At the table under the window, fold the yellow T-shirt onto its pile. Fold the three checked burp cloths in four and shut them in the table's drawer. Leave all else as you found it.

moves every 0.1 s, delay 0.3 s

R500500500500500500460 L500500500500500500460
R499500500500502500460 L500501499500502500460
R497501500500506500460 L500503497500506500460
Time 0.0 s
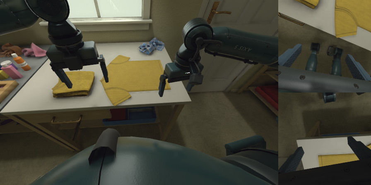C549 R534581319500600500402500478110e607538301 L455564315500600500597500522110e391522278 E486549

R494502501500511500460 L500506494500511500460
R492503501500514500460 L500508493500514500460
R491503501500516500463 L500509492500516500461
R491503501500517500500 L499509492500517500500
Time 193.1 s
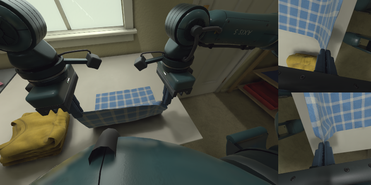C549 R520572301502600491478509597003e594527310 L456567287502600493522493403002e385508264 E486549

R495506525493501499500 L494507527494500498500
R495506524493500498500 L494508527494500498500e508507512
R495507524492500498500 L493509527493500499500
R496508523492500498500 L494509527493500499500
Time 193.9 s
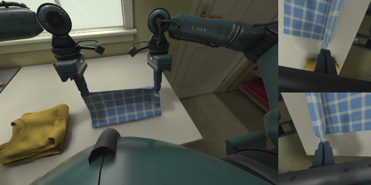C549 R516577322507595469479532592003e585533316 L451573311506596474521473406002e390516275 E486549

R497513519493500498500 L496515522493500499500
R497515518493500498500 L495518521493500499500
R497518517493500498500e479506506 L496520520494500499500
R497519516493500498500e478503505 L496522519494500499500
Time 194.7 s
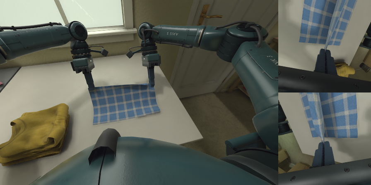C549 R513588338512585448482553583003e568534322 L447586329510589456519455413002e404528288 E486549

R499519510494500498500e475511500 L497523511497500500500
R499517508495500499500e477514500 L498521509497500500500
R500513506497500499500 L498516506498500500500
R500510504498500499500 L498511504499500500500
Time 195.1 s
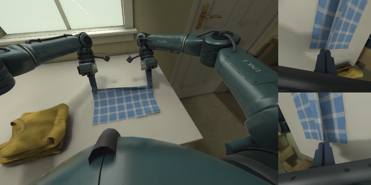C549 R512597344513578439483563576003e557539324 L446597335512585449518448417002e413537293 E486549

R500505502 L499506502
L500502501
hold
hold
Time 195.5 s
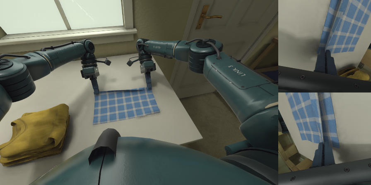C549 R512603346514575435484567573003e549545323 L445603338512584447518446418002e421543295 E486549

R500500501503499500513 L499500500501500500512
R500501501506499501500 L499500500502500501500
R499501500507500502500 L500499501503500501500
R499501500507500502500 L501499501504500501500
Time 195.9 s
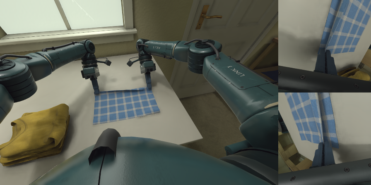C549 R512603346514575435484566573003e549545323 L445603338512584448518446418003e421543295 E486549

R499501501507500502500 L500500501504500501500
R499500501507500502500 L500500500503500501500
R500500500505500501500 L500500500502500501500
L500500500
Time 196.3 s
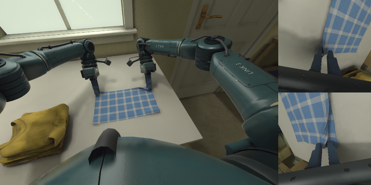C549 R511603346513581443482558579016e554542324 L445603338511587452519451415014e418542294 E486549

hold
hold
R500501501503500501500 L500500501502500500500
R499502502507500502500 L500501502504500501500
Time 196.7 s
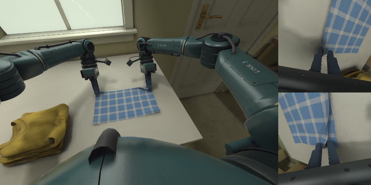C549 R511603346512585448482553583016e558540323 L445603338510588454520453414014e416541294 E486549

R499502504512500503500 L500501504506500501500
R499502506515500504500 L499501505508500502500
R498502507516500504500 L498500506509500502500
R497502508515500504500 L499500507509500502500
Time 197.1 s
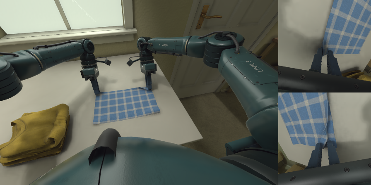C549 R511604347510588454481547586016e560540323 L445604339509590457520456412014e415540293 E486549

R497502510515500504500 L499500508510500502500e491490496
R497502512516500504500 L498499508511500502500e490488496
R496501515516500504500e510491497 L497497509513500503500e487487493
R496500518515500504500 L497495510514500503500e487488493
